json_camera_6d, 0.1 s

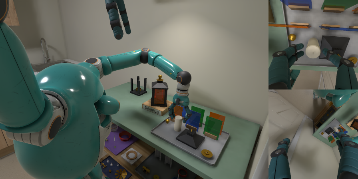R -32 -145 379, 25 90 37, 2 -38 92, 126, tips 0 -75 146, 12 74 147, -12 74 147. L 249 160 859, 0 92 38, 74 26 -62, 51, tips 0 34 145, 12 -34 147, -12 -33 147. Base. Camera 561, 0 -92 -38
{"right": {"position": [-0.032, -0.145, 0.379], "rotation": [-0.968, 0.222, 0.117, 0.024, -0.385, 0.923], "gripper": 0.126, "thumb": [0.000, -0.075, 0.146], "index": [0.012, 0.074, 0.147], "middle": [-0.012, 0.074, 0.147]}, "left": {"position": [0.249, 0.160, 0.859], "rotation": [0.674, -0.287, 0.681, 0.739, 0.256, -0.624], "gripper": 0.051, "thumb": [0.000, 0.034, 0.145], "index": [0.012, -0.034, 0.147], "middle": [-0.012, -0.033, 0.147]}, "base": [0.000, 0.000, 0.000]}

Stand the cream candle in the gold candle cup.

{"right": {"position": [-0.031, -0.145, 0.379], "rotation": [-0.968, 0.221, 0.117, 0.024, -0.385, 0.923], "gripper": 0.126, "thumb": [0.000, -0.075, 0.146], "index": [0.012, 0.074, 0.147], "middle": [-0.012, 0.074, 0.147]}, "left": {"position": [0.250, 0.171, 0.864], "rotation": [0.674, -0.288, 0.680, 0.739, 0.254, -0.624], "gripper": 0.042, "thumb": [0.000, 0.029, 0.145], "index": [0.012, -0.029, 0.147], "middle": [-0.012, -0.028, 0.147]}, "base": [0.000, 0.000, 0.000]}
